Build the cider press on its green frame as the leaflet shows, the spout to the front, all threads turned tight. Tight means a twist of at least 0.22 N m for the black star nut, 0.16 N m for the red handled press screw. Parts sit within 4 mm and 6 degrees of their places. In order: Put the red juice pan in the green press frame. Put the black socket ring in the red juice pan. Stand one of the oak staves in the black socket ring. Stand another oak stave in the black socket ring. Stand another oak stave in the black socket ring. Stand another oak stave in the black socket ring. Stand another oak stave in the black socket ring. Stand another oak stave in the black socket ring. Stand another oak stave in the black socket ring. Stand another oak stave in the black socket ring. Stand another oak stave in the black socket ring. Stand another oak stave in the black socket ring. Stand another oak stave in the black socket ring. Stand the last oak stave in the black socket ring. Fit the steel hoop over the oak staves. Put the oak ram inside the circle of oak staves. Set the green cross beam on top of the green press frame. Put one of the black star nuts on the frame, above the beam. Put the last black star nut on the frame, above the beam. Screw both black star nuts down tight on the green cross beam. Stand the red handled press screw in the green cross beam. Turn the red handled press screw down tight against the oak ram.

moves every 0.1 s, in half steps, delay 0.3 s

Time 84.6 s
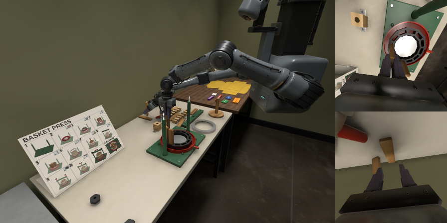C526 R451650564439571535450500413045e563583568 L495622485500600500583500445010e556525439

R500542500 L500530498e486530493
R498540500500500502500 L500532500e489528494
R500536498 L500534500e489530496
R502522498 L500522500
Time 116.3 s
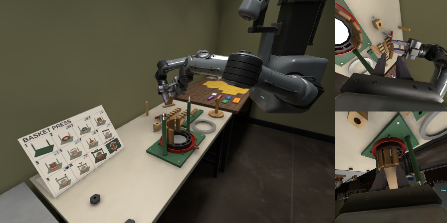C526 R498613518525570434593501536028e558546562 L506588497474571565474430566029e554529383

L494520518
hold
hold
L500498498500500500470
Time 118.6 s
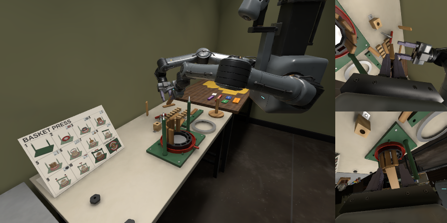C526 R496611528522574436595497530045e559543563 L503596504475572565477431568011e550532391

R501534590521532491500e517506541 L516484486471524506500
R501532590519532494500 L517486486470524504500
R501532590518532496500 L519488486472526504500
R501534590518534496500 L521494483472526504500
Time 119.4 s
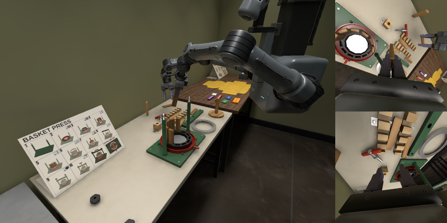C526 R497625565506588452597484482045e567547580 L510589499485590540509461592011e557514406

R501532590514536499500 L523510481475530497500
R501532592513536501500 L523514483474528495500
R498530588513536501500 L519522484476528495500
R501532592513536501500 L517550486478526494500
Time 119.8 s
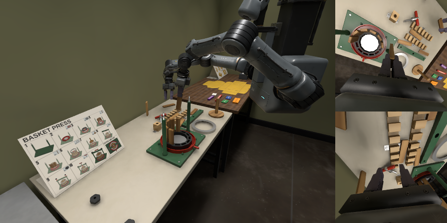C526 R497633587496593464586486452045e570551585 L516590494492597522532482593011e561507415

R500530588511536504500 L514580487483522496500
R501530590509536506500e509528512 L509598492489514498500
R500532588509534506500e502532502 L503602497496506499500
R500542566507526505500e496540491 L502590500
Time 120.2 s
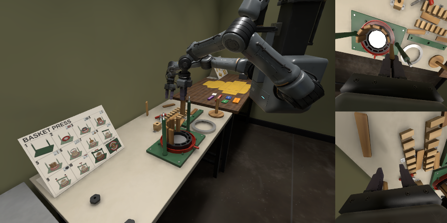C526 R497640608487596475570491429045e572557588 L520596491499600505551496586011e563506425

R498548537505516503500e494540489 L500570498
R497532517502508502500 L500540498
hold
hold
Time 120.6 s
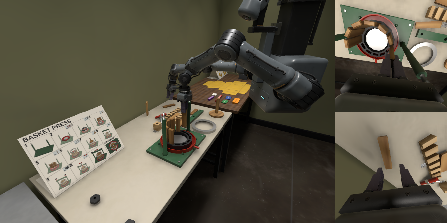C526 R498647626478597486550498414045e572564588 L521618490501600500556500583011e558516430

hold
R498528500 L498512502
R498556500 L498524502
R500566498 L500530500
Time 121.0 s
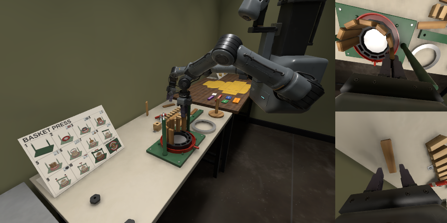C526 R497651628477597487547500412045e572568587 L521623490500600500556500583011e556519430

R500556498 L498528500
R498534500 L500532500
L500532500
R498500502 L498520500
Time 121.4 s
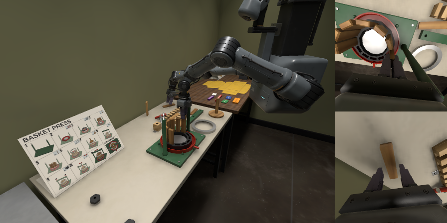C526 R497659628478597487547499412045e571575584 L521626490501600500556500583011e555522431

hold
hold
R500500500502498500460
R500500500502498500460
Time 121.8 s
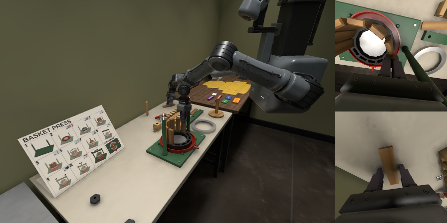C526 R497665628477597487547500412045e571579583 L521633490501600500556500583011e553525432

R500500500500500500460
hold
R500500500500500500460
R500500500500500500470
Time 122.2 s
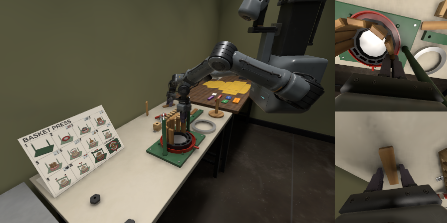C526 R497665628478597488548500412045e571578583 L521633490501600500556499583011e553525432

hold
hold
hold
hold
L500502500500500500513
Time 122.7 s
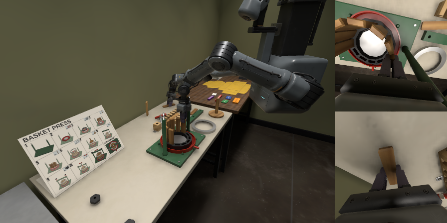C526 R497665628478597488548500412028e571578583 L521633490501600500556499583010e553525432

hold
hold
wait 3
R500484498 L500480502502498500506
R501458494498500502500 L499450504504498499500
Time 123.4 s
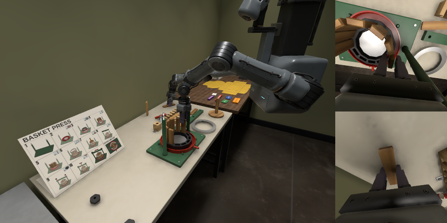C526 R497665628478597488548500412028e571579583 L521633490501600500556499583023e553525432

R505450476493498504500e522442544 L496432511509498496500
R512460450487492507500 L496434519516498490500
R515468435486488509500 L497438523520496488500
R516466423482486512500 L495438532523496485500
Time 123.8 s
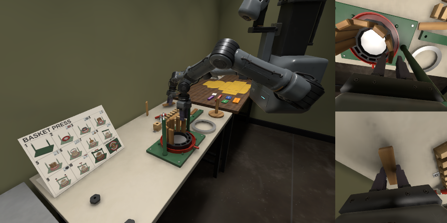C526 R497660626476596487548500412028e571575584 L521626491501600502555497583029e554523430

R517466406479484515500 L487436544529496484500
R518464400477482517500 L482442559533494481500
R521464397475482518500 L479452572532494479500
R521464399475484518500 L479464572529494482500
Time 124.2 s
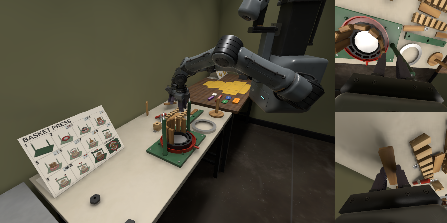C526 R500652611471592474556494417028e585566601 L519612497511598519552478583029e554519423

R521464399477484519500e555498529 L479474564525496484500
R523466397477484519500 L486484542516498490500
R523466397476486520500 L496492517
R523464397476486520500 L498498502502498500500
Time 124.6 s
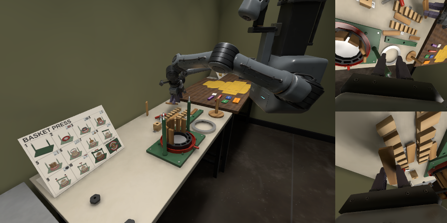C526 R504644590463582455567490426028e601566610 L515602512523588541543453577029e551525423

R523464397476486521500
R521464399476486521500 L500500500500500500500
R522464401478488521500 L500500500
R522462401478488523500
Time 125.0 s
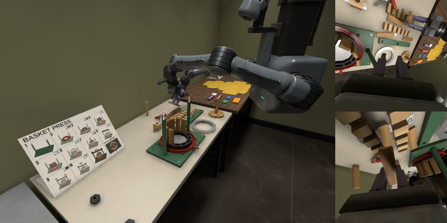C526 R509635567458567439576490436028e611566614 L514600515525585546541448575029e551529425

R524464401478488523500
R523464405478490521500
R520464412480490521500e498506498
R517470427483492518500
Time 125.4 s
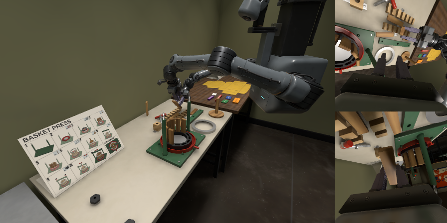C526 R514627546454549426583494445028e617568616 L513600516525585546541448575029e551529425

R513478446487494515500
R507488468
hold
R500498500
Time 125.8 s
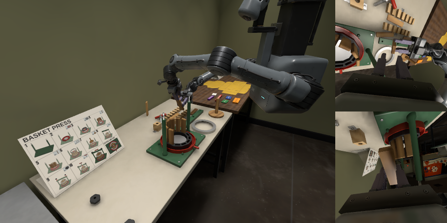C526 R518621529454533418587499450028e617570616 L513600515525585546541448575029e550529425

hold
R500500500498500500500
L504512507
L508530519
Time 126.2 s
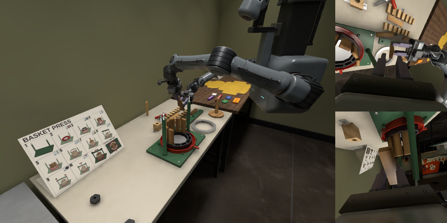C526 R519619525454529416588500452028e616571615 L513600516525585546541448575029e550529425

L514542526502500498500
L516542525
L510530516500500500500
hold
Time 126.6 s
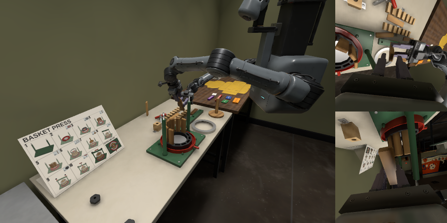C526 R519619525454528416588500452028e616571615 L515605518525585546541448575029e550531426

hold
L498500500500500500470
hold
hold
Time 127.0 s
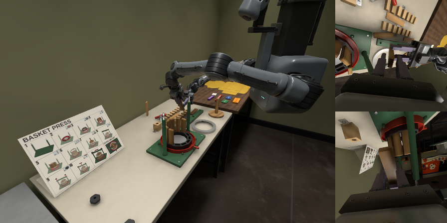C526 R519619525454528416588500452028e616571615 L516610521526585546541447574029e549535429

hold
hold
hold
hold
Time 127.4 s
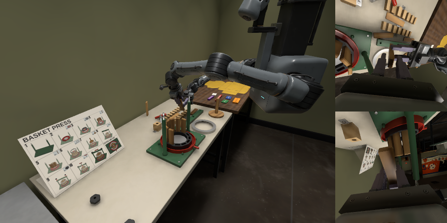C526 R519619525454528416588500452028e616571615 L516610521526585546541447574022e549535429

hold
R500500500500500500517
hold
hold
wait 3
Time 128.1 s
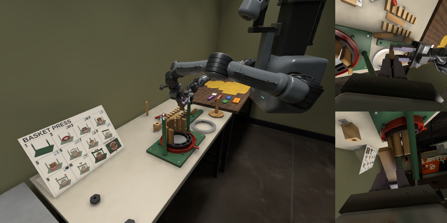C526 R519619525454529416588500452028e616571615 L516610521526585546541447575011e549535429

R501498506502500500500
R509496525507500496500
R513494542513500493500 L506496499500502502500
R507500541522500489500 L522482497497506507500
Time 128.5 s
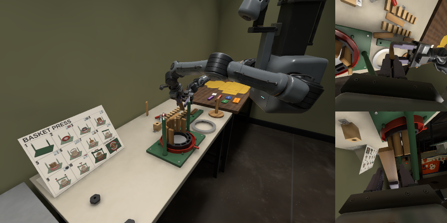C526 R519619525454528416588500452045e616571615 L516610521526585546541447574011e549535429

R496508531531500483500 L540464494492510512500e516448490
R489512527533500481500 L555448488489516515500e525430491
R489512527533500483500 L564440482487518517500e530424489
R491512526535500482500 L566442474485520517500e536424486
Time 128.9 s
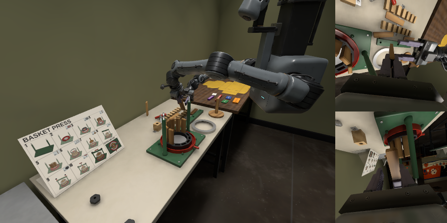C526 R521619532455539420587500452045e620567617 L519608521525586545543448574011e550533428

R492512528535500480500 L565454458485524517500
R491510526535500480500 L551474432485524515500
R491510526535500480500 L533496415485524515500
R489510527533500481500 L512526414483524516500
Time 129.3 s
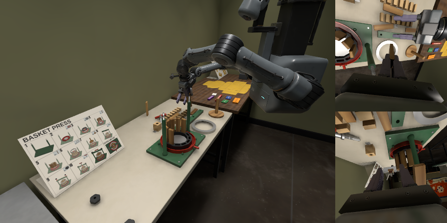C526 R519621538462564433587501452045e614564615 L532596517518592534559462571011e556517425

R492510528533500481500 L490550422483524514500
R492510530535500482500 L472566436483524514500
R492508530535500482500e440468466 L462574447483522514500
R492508528535500480500e436458458 L459578451484522512500
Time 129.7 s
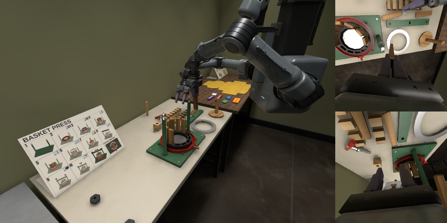C526 R517623545473583451588500452045e602561611 L539595500511597520575479563011e562506417

R492508528535500480500e437448452 L460576455486520509500
R492508528533500481500e442450451 L471568467490514508500e491522526
R494504528529500484500e451456453 L484554481493508506500
R496504521524500487500e461470459 L494530491
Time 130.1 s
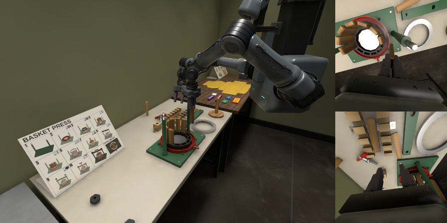C526 R515625551486596474588500452045e589555604 L532611488504600506586494550011e561508421

R497502515519500492500e473478469
R497502507509500496500
hold
L500500502
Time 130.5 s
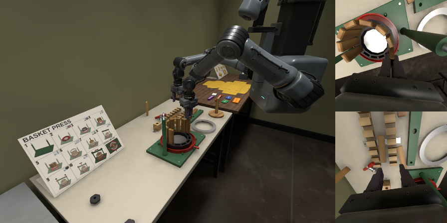C526 R514626557498600495588500452045e579546594 L528623483500600500590500544011e559512425

hold
R500500500 L500502500
L500514500
L500526502
